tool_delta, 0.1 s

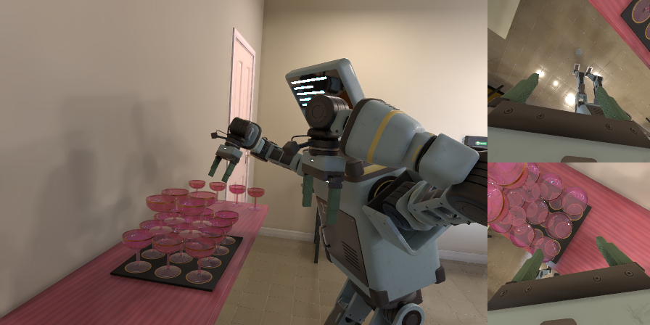R -86 236 1218, -37 90 -24, -53 0 85, 101. L 173 193 683, 0 100 0, -22 0 98, 110. Base. Camera 465, 1 14 99, 100 -6 0

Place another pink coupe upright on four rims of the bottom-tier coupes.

R473545497500500500500 L500500500 B500500500
